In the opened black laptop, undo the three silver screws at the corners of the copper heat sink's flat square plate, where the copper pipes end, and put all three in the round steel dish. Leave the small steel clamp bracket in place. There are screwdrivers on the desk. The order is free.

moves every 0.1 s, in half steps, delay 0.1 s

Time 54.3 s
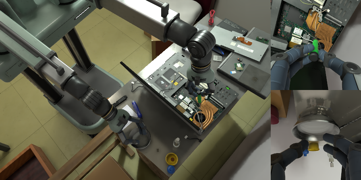C561 R486698304561571465549501587026t500478646i512521646m488521647e429646339 L546674338515598488590482460006t500511645i512489646m488487646e518614362

L505504497482384515500
L507504498479362519500
L507504498477350520500
L506504500477344520500
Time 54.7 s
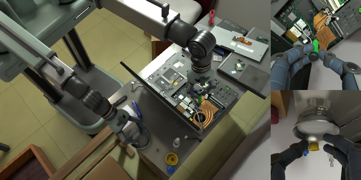C561 R486697304561571465549501587026t500478646i512521646m488521647e429646339 L546674337515598487597488522006t500512645i512489646m488487646e519614361

L506504502477344520500
L508504502477344520500
L507504504477344520500
L506504506476344522500
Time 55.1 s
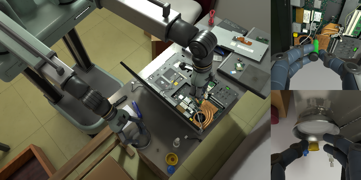C561 R486697304561571465549501587026t500478646i512521646m488521647e429646339 L547674338515598488545504589006t500511645i512489645m488487646e519614361

L504506506476342522500
L502506507476342522500
L500506506477342520500
L498506506477344520500
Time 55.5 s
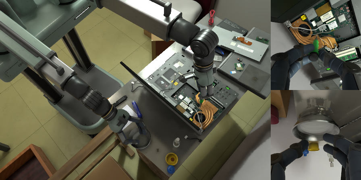C561 R486697304561571465549501587026t500478646i512521646m488521647e429646339 L548674339514598488459517590006t500511645i512489646m488487646e520614362

L498506506477344520500
L496506505477344520500
L496506505477342520500
L495506503477342520500
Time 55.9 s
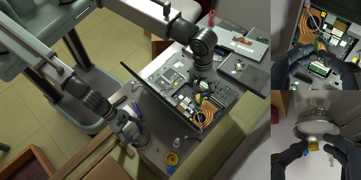C561 R486697304561571465549501587026t500478646i512521646m488521647e429646339 L547674340515598488404517523006t500511645i512489646m488487646e519614363

L494506500477342520500
L494506498477344520500
L494506498477344520500
L495506496475344519500
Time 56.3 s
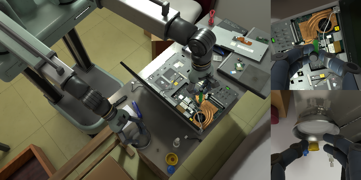C561 R486697304561571465549501587026t500478646i512521646m488521647e429646339 L546674340515598488421504439006t500511645i512489646m488487646e518614363

L495506496475342519500
L497504495477342520500t500485493i500510496
L498504493477342520500
L501504492477352520500
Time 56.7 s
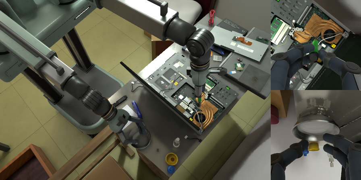C561 R486697304561571465549501587026t500478646i512521646m488521647e429646339 L545674339515598488497488401006t500511645i512489646m488487646e518614363

L500504494483392513500
L501504496491440508500
L501504498497476503500
hold
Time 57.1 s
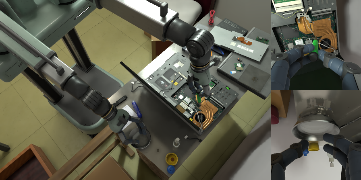C561 R486697304561571465549501587026t500478646i512521646m488521647e429646339 L545674338515598488552482417006t500511645i512489646m488487646e517614362

hold
hold
L501502503506536496500
L501498504511576491500
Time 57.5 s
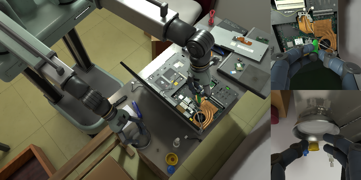C561 R486697304561571465549501587026t500478646i512521646m488521647e429646339 L545674338515598488553481417006t500511645i512489646m488487646e517614362

L502498507518616485500
L503500505520638483500
L503500505523650480500
L504500506523652480500
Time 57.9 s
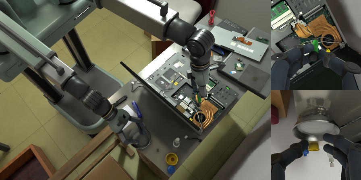C561 R486698304561571465549501587026t500478646i512521646m488521647e429646339 L545674339514598487492488401006t500511645i512489646m488487646e518614363

L505498504523654480500
L507498504523654480500
L506498502523656480500
L506498500523656480500
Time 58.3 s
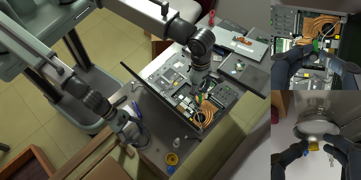C561 R486697304561571465549501587026t500478646i512521646m488521647e429646339 L546674340515598488418505442006t500511645i512489646m488487646e518614364

L507498498523656480500
L507498498523656480500
L505498497523654480500
L504498495523654480500
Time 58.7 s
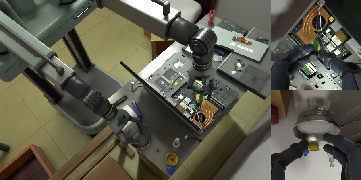C561 R486697304561571465549501587026t500478646i512521646m488521647e429646339 L547674340515598488405517528006t500511645i512489646m488487646e519614363

L502498494523654480500
L500498494523656480500
L500498494523656480500
L498498493523656480500
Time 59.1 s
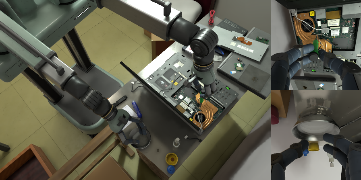C561 R486698304561571465549501587026t500478646i512521646m488521647e429646339 L548674339515598488463517592006t500511645i512489646m488487646e520613362

L496498494523656480500
L496500494523656480500
L495500496523654480500
L494500498523654480500
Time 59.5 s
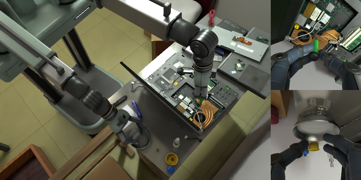C561 R486698304561571465549501587026t500478646i512521646m488521647e429646339 L547674338514598488549504587006t500511645i512489646m488487646e519613361

L492500499523654480500
L494500500523656480500
L494500500523656480500
L495500503523648482500
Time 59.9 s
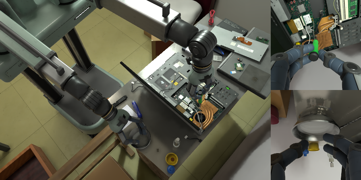C561 R486698304561571465549501587026t500478646i512521646m488521647e429646339 L546674337514598488598488517006t500511645i512489646m488487646e518613361

L495500503515606486500
L497500501509560492500
L500500500503522497500
L500500500
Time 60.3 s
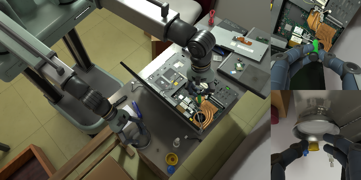C561 R486698304561571465549501587026t500478646i512521646m488521647e429646339 L546674338514598488590482460006t500511645i512489646m488487646e518614362

hold
hold
L503502499494462504500
L503504497489424509500
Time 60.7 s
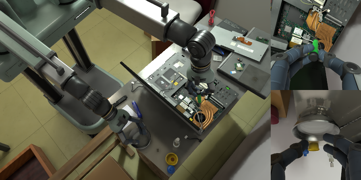C561 R486698304561571465549501587026t500478646i512521646m488521647e429646339 L546674338515598488591482463006t500511645i512489646m488487646e518614362

L505504497482384515500
L505504497479362519500
L506504500477350520500
L508504501477346520500
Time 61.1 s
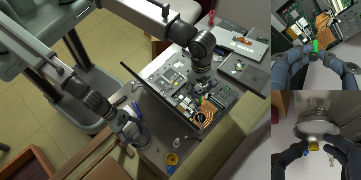C561 R486697304561571465549501587026t500478646i512521646m488521647e429646339 L546674337514598488594490532006t500511645i512489646m488487646e519614361

L508504502477344520500
L508504502477344520500
L507504504477342520500
L504504506477342520500
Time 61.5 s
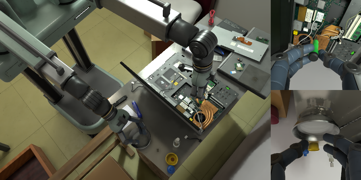C561 R486697304561571465549501587026t500478646i512521646m488521647e429646339 L547674338515598488535507593006t500511645i512489646m488487646e519614362

L504504506476342522500
L502506507476344522500
L502506507477344520500
L500506506477344520500
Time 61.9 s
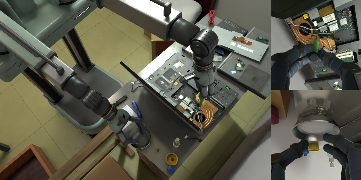C561 R486697304561571465549501587026t500478646i512521646m488521647e429646339 L548674339515598488450518585006t500511645i512489646m488487646e520614362

L498506506477342520500
L496506505477342520500
L494506504477342520500
L495506503477342520500
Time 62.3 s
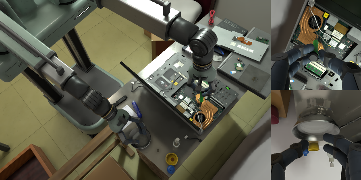C561 R486697304561571465549501587026t500478646i512521646m488521647e429646339 L547674340515598488402516512006t500511645i512489646m488487646e519614363

L496506501477344520500
L494506500475344519500
L494506498475344519500
L495506496477342520500
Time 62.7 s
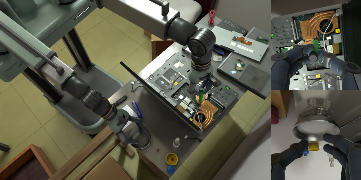C561 R486697304561571465549501587026t500478646i512521646m488521647e429646339 L546674340515598488428502431006t500511645i512489646m488487646e518614363

L497504495476342522500
L498504493476342522500
L498504493477344520500
L498504493477352518500
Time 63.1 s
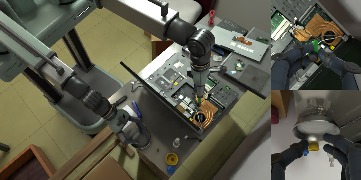C561 R486697304561571465549501587026t500478646i512521646m488521647e429646339 L545674339514598488508486401006t500511645i512489646m488487646e518614363

L499504496483392513500
L501504496491438508500
hold
hold
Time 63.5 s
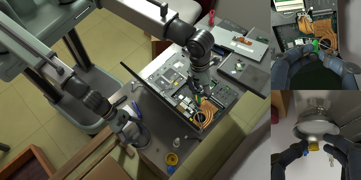C561 R486697304561571465549501587026t500478646i512521646m488521647e429646339 L545674338515598488553482417006t500511645i512489646m488487646e518614362

hold
hold
L499502502506536496500
L501498504511576491500
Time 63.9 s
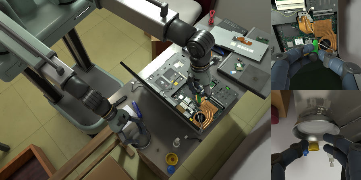C561 R486697304561571465549501587026t500478646i512521646m488521647e429646339 L545674338515598488551482416006t500511645i512489646m488487646e518614362

L500498506517616487500
L502500507520638483500
L503500505521650481500
L504500506521654480500
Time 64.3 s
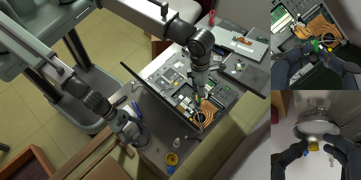C561 R486698304561571465549501587026t500478646i512521646m488521647e429646339 L545674339514598488481491402006t500511645i512489646m488487646e518614363

L505498504523654480500
L507498504523654480500
L508498502523654480500
L508498501523656480500
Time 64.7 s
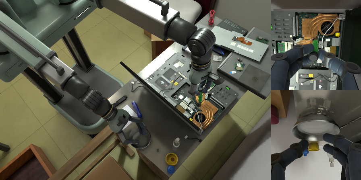C561 R486697304561571465549501587026t500478646i512521646m488521647e429646339 L546674340514598488413507452006t500511645i512489646m488487646e518614363

L507498498523656480500
L505498497523656480500
L503498497523656480500
L504498495523656480500
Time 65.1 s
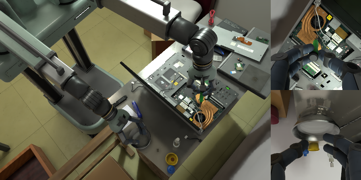C561 R486698304561571465549501587026t500478646i512521646m488521647e429646339 L547674340514598488409518538006t500511645i512489646m488487646e519614363

L502498494523654480500
L502498494523654480500
L500498494523654480500
L498498493523656480500
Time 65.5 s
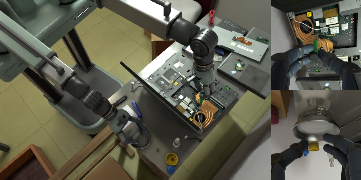C561 R486698304561571465549501587026t500478646i512521646m488521647e429646339 L548674339515598488474516595006t500511645i512489646m488487646e520613362

L496498492523656480500
L496500494523656480500
L495500496523656480500m500515494
L494500498523654480500
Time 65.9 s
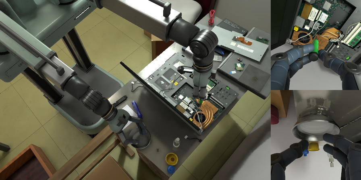C561 R486698304561571465549501587026t500478646i512521646m488521647e429646339 L547674338515598488559502581006t500511645i512489646m488487646e519613361

L492500499523654480500
L494500500523654480500
L493500502523656480500
L495500503523648482500
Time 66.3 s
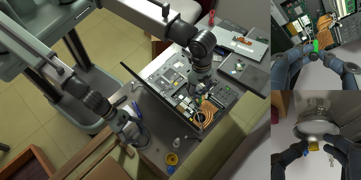C561 R486698304561571465549501587026t500478646i512521646m488521647e429646339 L546674338515598487599486506006t500511645i512489646m488487646e518613362

L495500503517606487500
L497500501509560492500
hold
hold
